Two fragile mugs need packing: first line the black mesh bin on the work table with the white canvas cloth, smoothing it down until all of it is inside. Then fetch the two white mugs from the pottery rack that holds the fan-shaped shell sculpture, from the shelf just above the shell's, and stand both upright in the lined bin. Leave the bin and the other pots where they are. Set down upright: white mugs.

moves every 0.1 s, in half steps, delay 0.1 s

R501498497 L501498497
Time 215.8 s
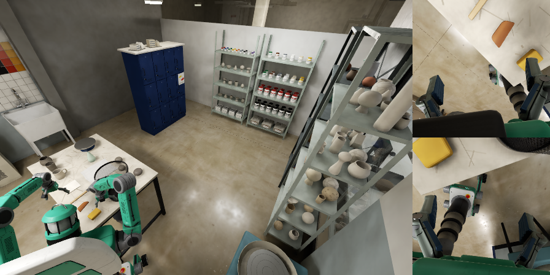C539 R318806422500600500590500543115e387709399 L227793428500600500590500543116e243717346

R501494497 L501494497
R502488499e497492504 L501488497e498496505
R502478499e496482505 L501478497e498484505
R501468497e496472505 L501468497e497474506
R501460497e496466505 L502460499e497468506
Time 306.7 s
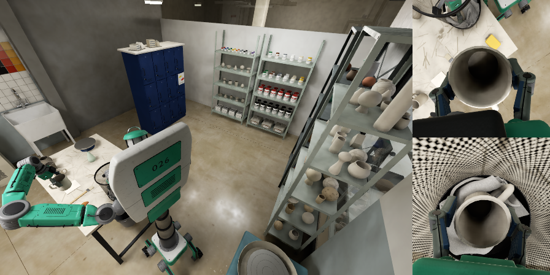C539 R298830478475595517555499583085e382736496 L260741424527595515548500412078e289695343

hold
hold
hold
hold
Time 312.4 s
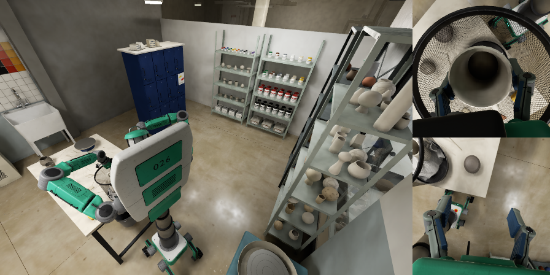C539 R367745527478597514553500585087e458686550 L320779479528595514546500411078e292695393

L501600497
L500594496
L500578496
L503564496
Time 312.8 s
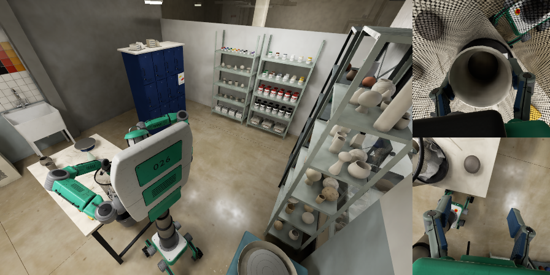C539 R367745527478597514553500585087e459686550 L320801479527595514546500411078e291706399

L501556497
L501556497e498544513
L501556497e499548514
L501554497e501544513
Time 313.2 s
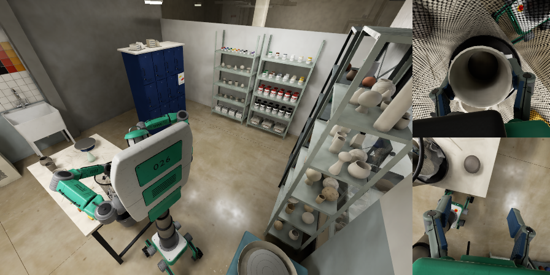C539 R368745527478597514553500585087e459686550 L320815479527595514546500411078e291714403

L501546497
L501538497
L501528497
L501522497
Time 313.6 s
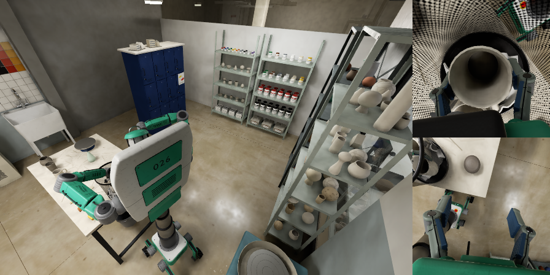C539 R367745527478597514553500585087e459686550 L320826479527595514546500411078e291722405

L501518497
L501514497
L501506497
hold
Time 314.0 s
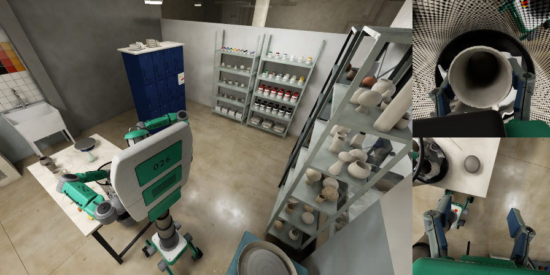C539 R367745527478597514553500585087e459686550 L320831479527595514546500411078e292725407

hold
L501500497
L501502497500500500519
hold
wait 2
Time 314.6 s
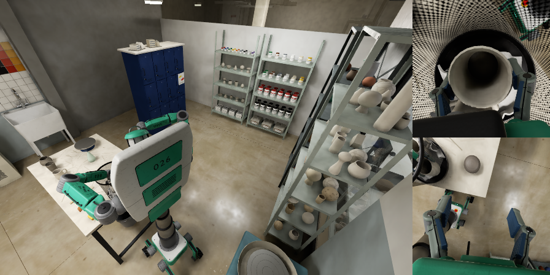C539 R368745527478597514553500585087e458686550 L320831479527595514546500411082e292725407

hold
hold
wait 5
L502496499
hold
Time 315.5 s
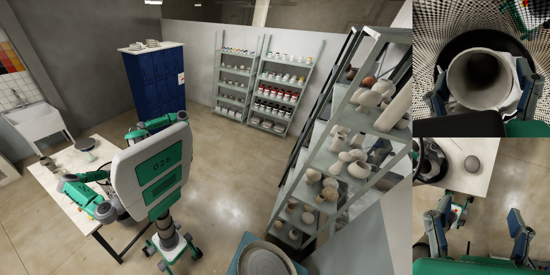C539 R368745527478597514553500585087e459686550 L320831479527595514546500411099e292725407

hold
hold
L501454497
L501410497e492450477
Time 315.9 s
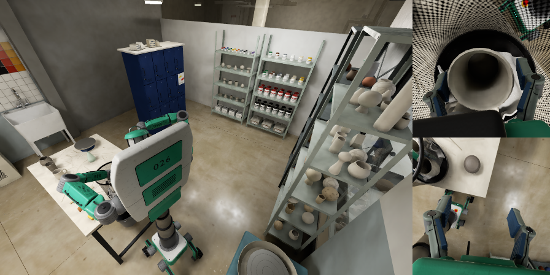C539 R368745527478597514553500585087e459686550 L320831479527595514546500411099e292725407

L499386498
L502392495
L501392497
L501392497
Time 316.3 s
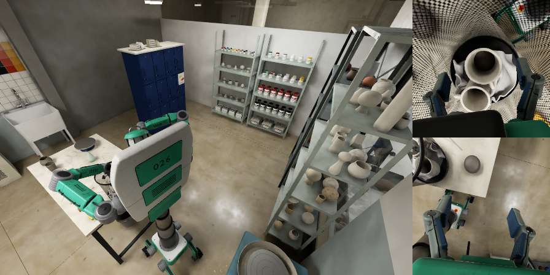C539 R368745527478597514553500585087e459686550 L320809479527595515547500411099e291712402

L501390497e502450471
L503390496e503458473
L501392497e504460475
L496394497498500501500
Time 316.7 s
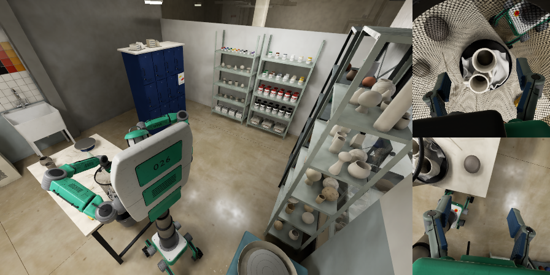C539 R368745527478597514553500585087e459686550 L320786479527595515547500411099e292700395

L494408497494500510500
L492422498488500523500
L492430498484500529500
L490432499483500532500
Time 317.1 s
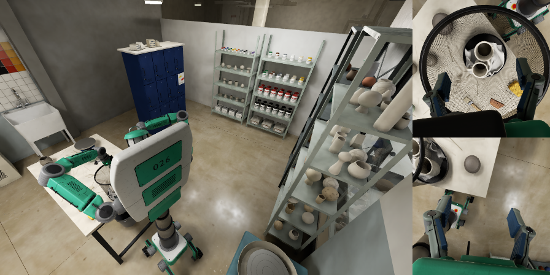C539 R367745527478597514553500585087e458686550 L318768479516598509547500412099e297687394

L487434498482500533500e550450532
L486434496482500533500e550456532
L484432495482500533500
L485438494483500532500
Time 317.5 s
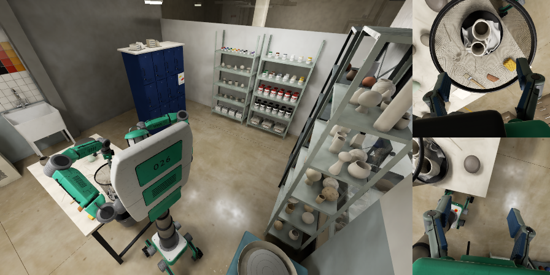C539 R368745527478597514553500585087e458686550 L316754479493600497547500411099e307675399

L493460495490500519500
L498484497
hold
hold
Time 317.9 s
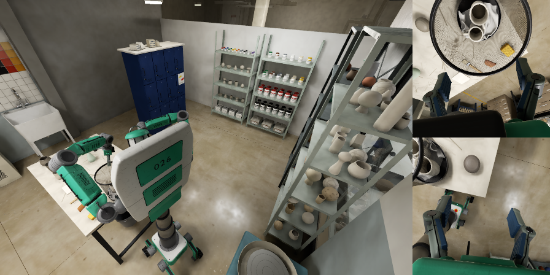C539 R368745527478597514553500585087e458686550 L315747479482598490547500412099e315669402

hold
hold
L502498495
hold
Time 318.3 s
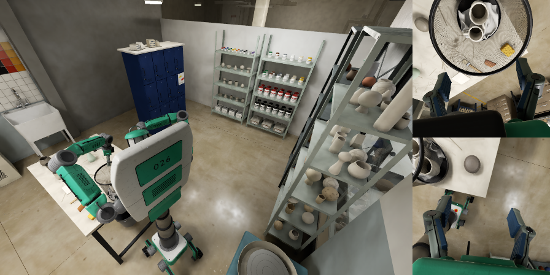C539 R368745527478597514553500585087e458686550 L314747478482598490547500412099e315669402

hold
hold
hold
hold
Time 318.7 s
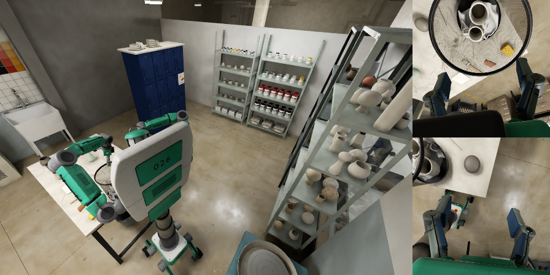C539 R368745527478597514553500585087e458686550 L314747478482598491547500411099e314669402

hold
hold
hold
hold
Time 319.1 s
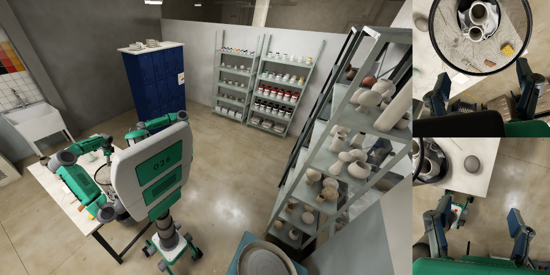C539 R368745527478597514553500585087e458686550 L314747478482598491547500412099e315669402

done
